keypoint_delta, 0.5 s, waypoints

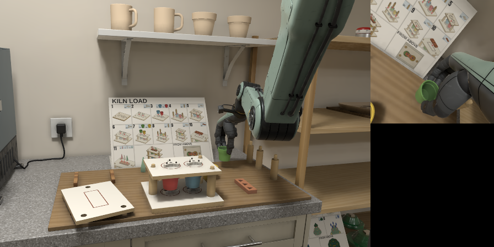R 169 330 1152, 1 100 1, -29 -1 96, 48, tips 19 21 149, 31 89 150, 8 88 150, -14 51 69. Base. Camera 426, 1 20 98, 100 -4 0

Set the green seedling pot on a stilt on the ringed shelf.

R460440422495500513503501484t501512498i500494499m500494499r500500500 B500500500
